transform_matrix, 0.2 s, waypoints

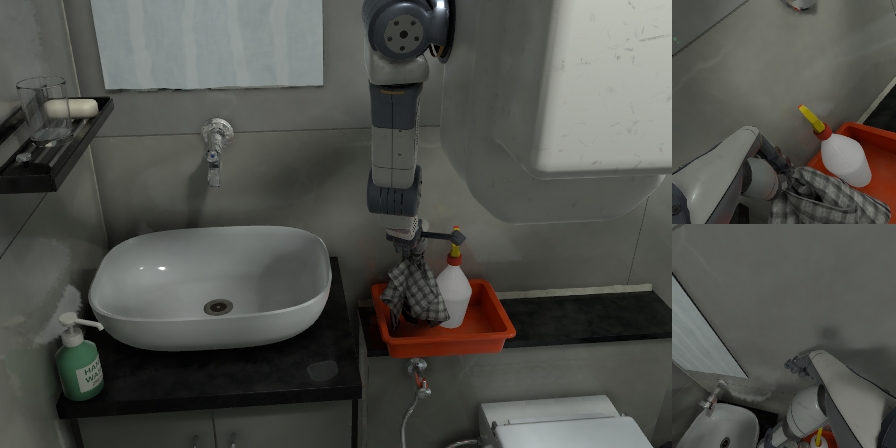R 443 -40 1417, -2 75 -66, 100 -3 -6, 96, tips 15 -12 123, 21 106 124, 4 106 125, -13 107 122, -28 104 102. L 464 43 813, 32 -10 -94, -89 30 -33, 0, tips 15 -38 125, 22 -50 126, 5 -50 126, -12 -47 122, -28 -49 109. Camera -772 342 1544, 88 -8 -46, -10 -100 0
right matrix: 0.064 0.998 -0.023 0.443 0.661 -0.025 0.750 -0.040 0.747 -0.063 -0.662 1.417; gripper: 0.096; thumb: 0.015 -0.012 0.123; index: 0.021 0.106 0.124; middle: 0.004 0.106 0.125; ring: -0.013 0.107 0.122; little: -0.028 0.104 0.102
left matrix: -0.319 -0.893 0.317 0.464 -0.948 0.305 -0.095 0.043 -0.011 -0.330 -0.944 0.813; gripper: 0.000; thumb: 0.015 -0.038 0.125; index: 0.022 -0.050 0.126; middle: 0.005 -0.050 0.126; ring: -0.012 -0.047 0.122; little: -0.028 -0.049 0.109

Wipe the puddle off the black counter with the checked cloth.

right matrix: 0.064 0.998 -0.023 0.442 0.661 -0.025 0.750 -0.040 0.747 -0.063 -0.662 1.417
left matrix: -0.328 -0.890 0.317 0.464 -0.945 0.311 -0.103 0.042 -0.007 -0.334 -0.943 0.813; thumb: 0.019 -0.072 0.108; index: 0.019 -0.031 0.117; middle: 0.005 -0.040 0.121; ring: -0.012 -0.048 0.122; little: -0.028 -0.050 0.109
